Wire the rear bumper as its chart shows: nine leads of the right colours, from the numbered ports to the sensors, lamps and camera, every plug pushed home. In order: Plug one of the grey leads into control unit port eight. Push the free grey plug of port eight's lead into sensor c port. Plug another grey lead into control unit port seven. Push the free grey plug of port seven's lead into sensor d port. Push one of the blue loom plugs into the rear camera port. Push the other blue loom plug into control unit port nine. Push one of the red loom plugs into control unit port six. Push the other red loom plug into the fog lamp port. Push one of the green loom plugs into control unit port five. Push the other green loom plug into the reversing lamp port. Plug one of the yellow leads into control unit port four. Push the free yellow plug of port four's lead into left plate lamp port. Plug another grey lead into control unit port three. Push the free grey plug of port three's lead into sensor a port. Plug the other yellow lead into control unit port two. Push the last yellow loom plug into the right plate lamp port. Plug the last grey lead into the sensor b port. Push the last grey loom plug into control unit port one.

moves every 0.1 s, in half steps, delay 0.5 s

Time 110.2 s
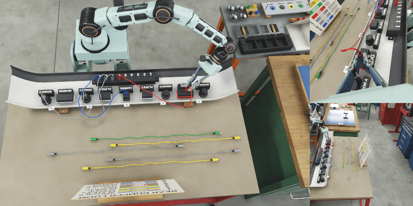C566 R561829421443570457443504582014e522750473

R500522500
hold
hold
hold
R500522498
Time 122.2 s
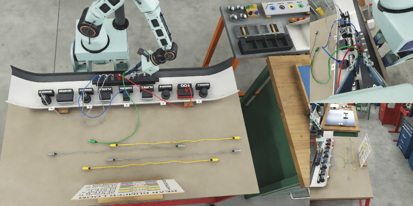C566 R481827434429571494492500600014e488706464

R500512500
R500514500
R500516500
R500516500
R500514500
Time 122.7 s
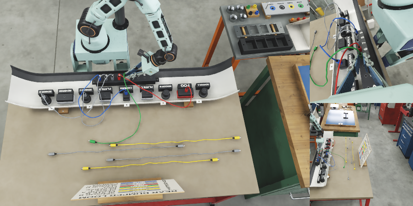C566 R481829435429570494492500600014e489707464

hold
hold
hold
R500506500
R500500500
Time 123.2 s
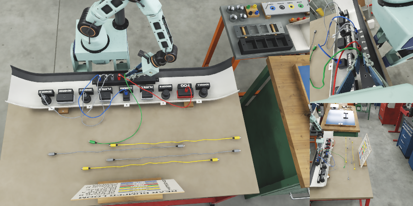C566 R481830435429570494492500600014e491708463

R500498500
R500498500500500498510
R500498500500500500508
hold
hold
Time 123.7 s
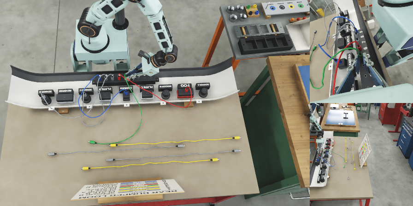C566 R481830435429570494492500600014e491708463

hold
hold
hold
hold
hold
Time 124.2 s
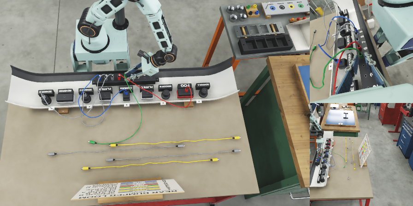C566 R481830434429571494492500600024e490708463

R506494501
R515484501
R529470503
R537454503500498498500
R531432494501494496500
R516416479501488494507
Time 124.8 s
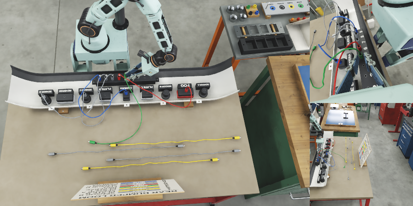C566 R481830435429570494492500600022e490707464

R492434440502478489500
R475458403503468485507
R468478390505466483500
R471486394505466483500
R475490411506470487500
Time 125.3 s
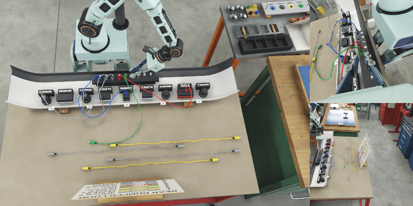C566 R488817434431572492489500599022e481701466

R480492430504476489500
R487494454503484493500
R493496473499490496500
R497498486500494498500
hold
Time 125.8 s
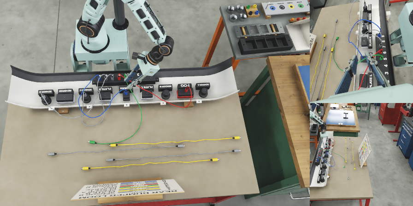C566 R482808409448582479461499592031e464694464

hold
hold
B499502500
B498506500
B496513500
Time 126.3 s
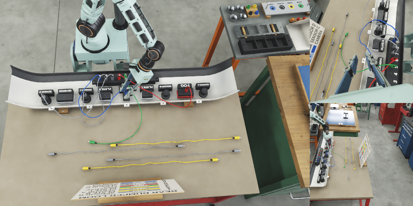C566 R479807400455585475451499587031e461693463

B494519500
B492525500
B490529500
B489532499
B489534499
B489534500
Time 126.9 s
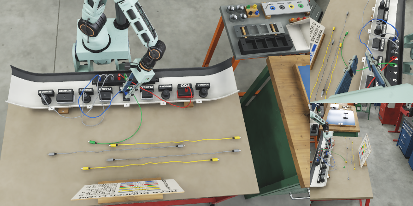C566 R483807401455585475451500587031e466693465

B489533500
B490531500
B491527500
B493522500
B495517500
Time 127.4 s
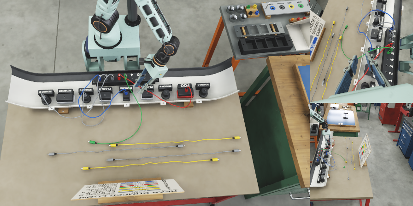C566 R497807407454585475451500587031e479693471

B497511500
hold
hold
hold
hold
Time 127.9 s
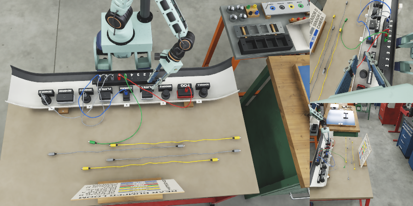C566 R514807414454585475451500587031e496693478

hold
hold
R494500491502496498500
R486500482503492495500
R473502465505484493500
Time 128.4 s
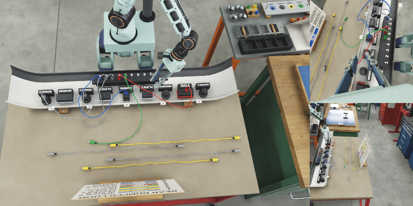C566 R516807414454585475451500587031e497693478

R463504446506476491500
R449504426511466486500
R439504416515458483500
R435504417517456482500
R438502422517456484500
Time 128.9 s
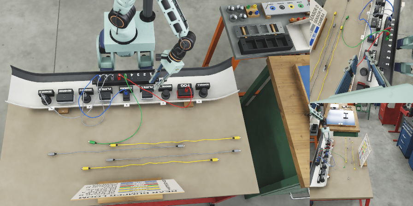C566 R514807412458587474447500585031e495692478

R441504426518454488500
R442506432520452490500
R440506434524450489500
R441506438527448491500
R442506442527444495500
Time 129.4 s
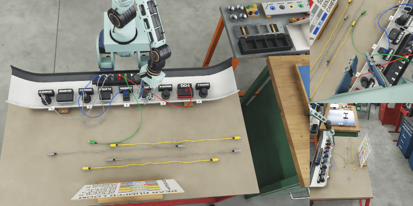C566 R499808391480595476421499562031e486691475

R443506448528444497500
R446506453528446499500
R450504461529446503500
R452504464528446507500
R453504468528446509500
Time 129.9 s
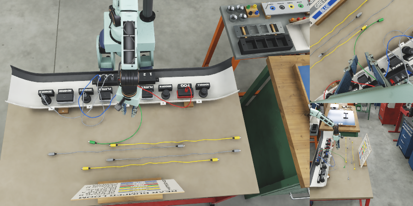C566 R483809373498600493402499521031e484696457

R456504472527446511500
R457504476525446513500
R457502476524444518500
R457502476522444520500
R457504476519446523500
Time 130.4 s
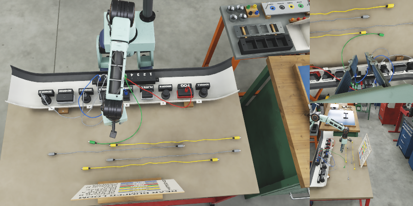C566 R468810361492597522407500464031e479715428

R457506476517446525500
R461516475515446526500e538518495
R465546478511448526500
R475576485509454525500
R484600493505466517500
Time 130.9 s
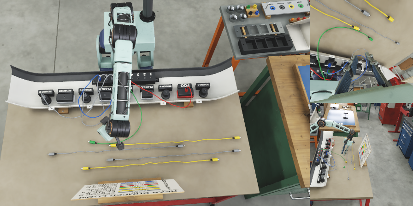C566 R457811355465588532433500426031e481727418

R489606498502478510500
R488590502499488506500
R485570505
R487546505
R492526502
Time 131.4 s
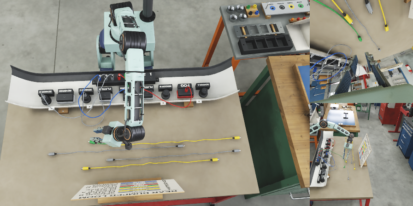C566 R447823349435573519474501404031e490733415

R496510501
hold
hold
hold
hold
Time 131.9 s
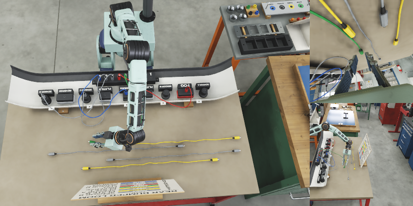C566 R444843350430570514481500402031e493742411

R500502498500500500496
R497506496500500500492
R494512499
R494516499
R494514499
R498510500
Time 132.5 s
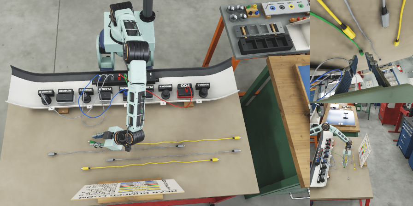C566 R444843350430571513481500402031e493743411

R500504500
hold
R500500500500500500478
hold
hold
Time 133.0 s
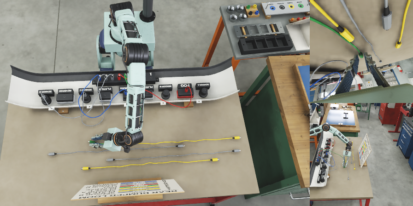C566 R442847349430571514481500402023e492745410

hold
hold
hold
hold
hold
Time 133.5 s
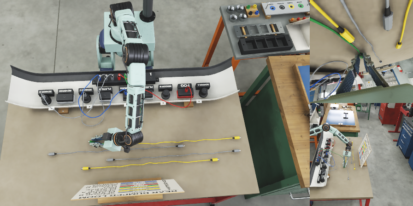C566 R442847350430571514481500402014e492745410

R504490499
R507478497
R514460497
R518442497500500498500
R518418497499500494500
R514398497498502490500
R506386501497504484500
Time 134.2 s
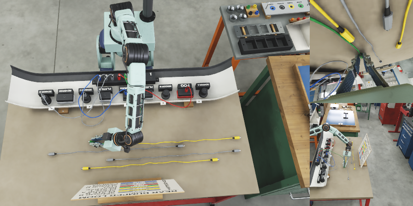C566 R443846349430571514481500402014e493745410

R494384509498506478500
R470402534495506466500
R446424559489508453500
R428458581487510445500
R422486591487510443500
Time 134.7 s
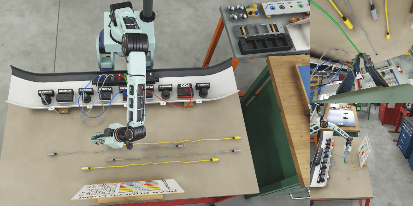C566 R447827348434574512481499402014e491733416

R420502593485510444500
R420500593483510444500
R420500593483510444500
R419502595483510444500e424494549
R420500591481510445500e419508534
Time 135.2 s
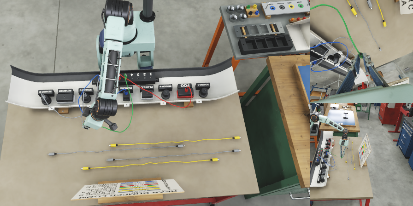C566 R435804363470595508474500403014e467705440

R422500591479510443500e405522527
R423506588477508443500
R432516578478508447500
R455544553482508459500
R481572526488506472500
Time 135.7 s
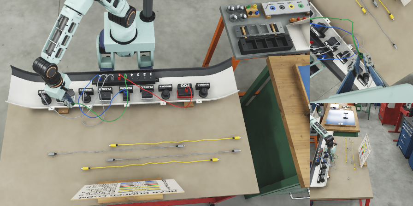C566 R413804388522597492465500406014e445700457

R495578507495502485500
R500566500
R502546500
R502530502500500502500
hold
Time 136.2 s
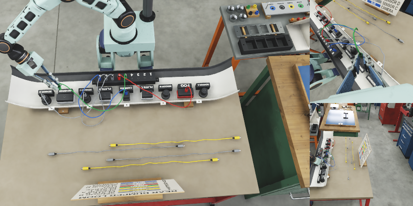C566 R397808407559575472457499410014e422710461

R500504500
R500500500
hold
hold
hold
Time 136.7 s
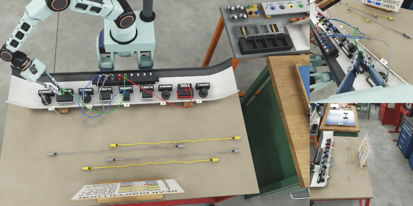C566 R397824408564570469457500410014e412720459

hold
R500504498
R501506496
R501508496
R500510498
R500512500
R500512500
R500510500
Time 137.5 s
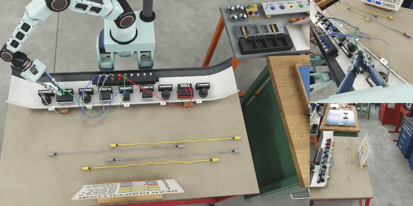C566 R397825407564571469457500410014e412720458

R500510500
R500512500
R500514500
R500514500
R500518500
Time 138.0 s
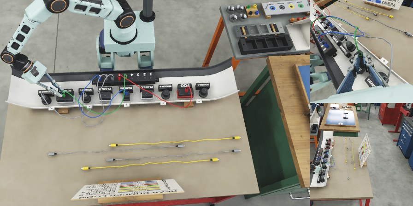C566 R397827407564570469457500410014e411722458

R500520500
R500518500
hold
hold
hold
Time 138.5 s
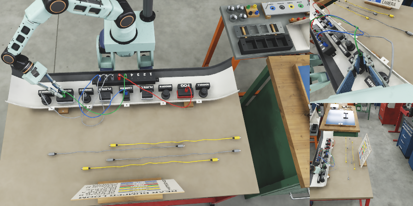C566 R397829407564570469457500410014e410723458

R500508502
R500500502
hold
R500500502500500502510
R500500502500500500508
hold
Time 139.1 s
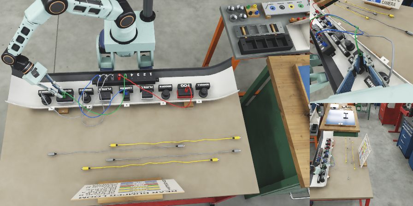C566 R397830407565569469457500410014e409724458

hold
hold
hold
R494492503
R485484507
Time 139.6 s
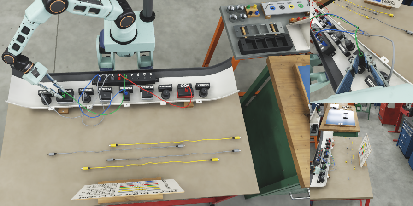C566 R397830407564570469457500410022e410723458

R472468514500502502500
R465454517503506504500
R472438512506522511500
R488432500512538520500
R527442481519548523500
R562462462521552524500
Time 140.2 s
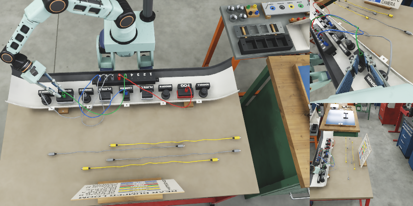C566 R395828408564570469457500410022e410723459

R587484444523550522500
R602494437524548518503
R605498435523546514500
R602498437523544512500
R598498440524542510500
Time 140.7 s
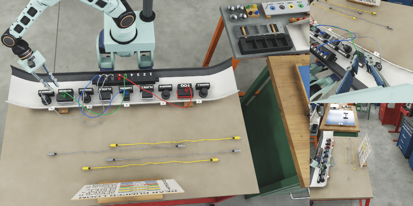C566 R394812407542582461431500427022e425707464

R600500438524542508500
R604502435524544506500
R606502437525546503503
R612500436527548501500
R612502437526548497500
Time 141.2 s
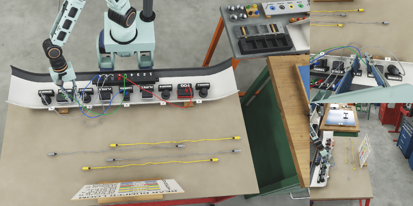C566 R424811390510595472406500467025e458693466

R611504442526546495500
R613504443525546493500
R618506447525546491500
R619506450522542490500
R621508454520540488500
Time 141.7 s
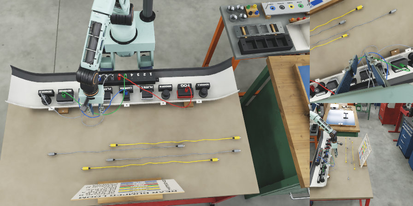C566 R450811374499600492400499505028e468697454

R621508460520540486500
R622510466518538486500
R626510469515536485503
R628512475513534485500
R628512479511534486500
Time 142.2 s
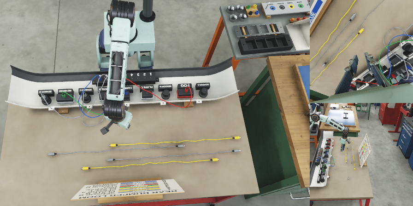C566 R482812359507599516411499545028e480711432

R628514485509532484500
R629514491509528484500
R626516496508524486500
R629518502506522487500
R626518508504522489500
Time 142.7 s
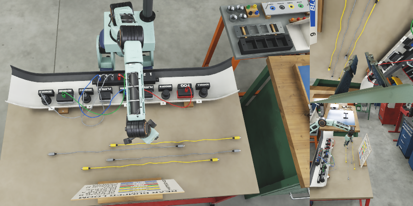C566 R516815351525593526431499572031e488728418

R625518512504520489500
R623518515502518489500
R623518515502518489500
R626520518502518489500
R625522516502516489500
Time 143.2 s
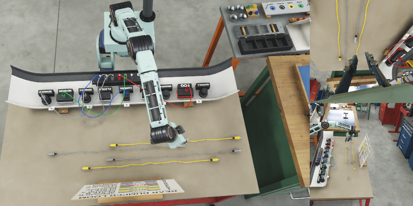C566 R551819350542587526450499586031e497739414

R625520514502518489500
R623522515502520487500
R607528514501526484500e538510519
R583540508502534479500
R549552503500530482500
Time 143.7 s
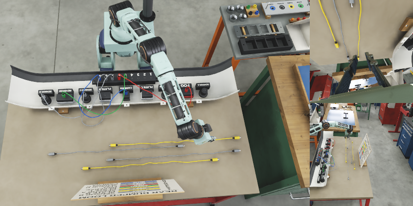C566 R589825355555581521466499594031e512747416

R528560499498518490500
R516554497499508496500
R510538500
R502516500
R500504500
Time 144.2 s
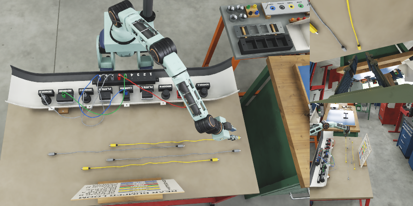C566 R615835359569572508489499599031e520752420

hold
hold
hold
hold
hold
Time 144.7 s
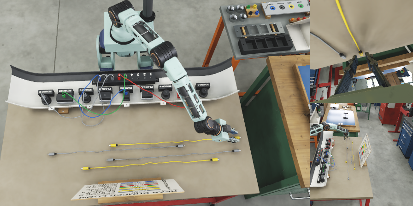C566 R617843359571570506493499600031e521757419

hold
R498500498
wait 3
R504502501500498500496
R507504503498498500491
R509512502
R509516502500498500500
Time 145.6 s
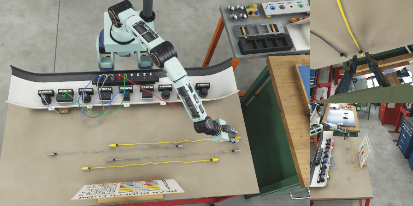C566 R617843359571571506493500600031e521757418

R506514501
R504508499
R502504500
hold
hold
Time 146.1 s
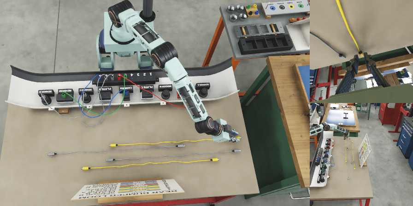C566 R619845359570571506491500600022e522758419

R500500500500500500478
hold
hold
hold
hold
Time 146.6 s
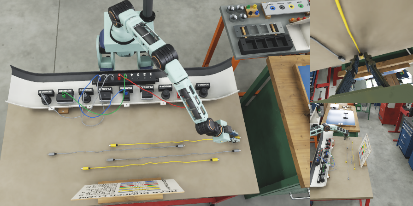C566 R619847359570571506491500600022e523761418

hold
hold
hold
R496490501
R492476500
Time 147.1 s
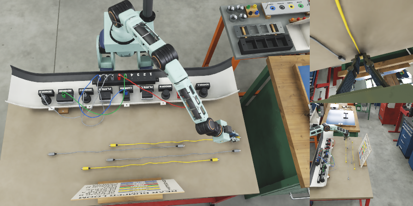C566 R619847359570571506491500600014e523761418

R485454497
R477440496499500504500
R465430497498500521500
R451426497497500537500
R420436495497500545500
R389452493497500545500
R372460490496500544500
